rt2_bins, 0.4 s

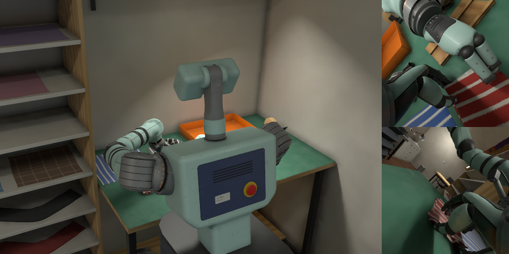R 466 -41 29, 1 44 -90, 1 90 44, 30, tips 13 18 104, 18 61 105, 4 60 106. L 547 -43 28, -3 38 -93, -7 92 38, 30, tips 13 -18 104, 18 -61 106, 3 -60 105. Base. Camera -886 624 1013, 78 -44 -44, -48 -87 2

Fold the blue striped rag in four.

0 127 119 135 128 128 130 159 128 128 128 128 128 128 128 128 128 128 121 136 128 128 128 159 128 128 128 128 128 128 128 128 128 128 128 128
